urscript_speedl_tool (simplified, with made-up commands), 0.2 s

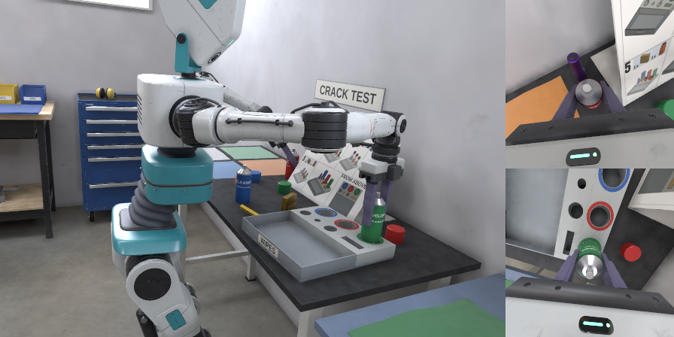R 358 389 946, 1 100 0, 80 0 61, 51. L 220 424 1576, 61 79 3, 5 0 -100, 51. Base. Camera 489, 2 28 96, 100 -8 0

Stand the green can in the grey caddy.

right: speedl(in_tool([-0.001, 0.000, 0.026, 0.00, 0.00, 0.00]), a=5)
right: rq_move(167)
left: speedl(in_tool([0.000, 0.000, 0.000, 0.00, 0.00, 0.00]), a=5)
left: rq_move(164)
set_base([0.000, 0.000, 0.00])
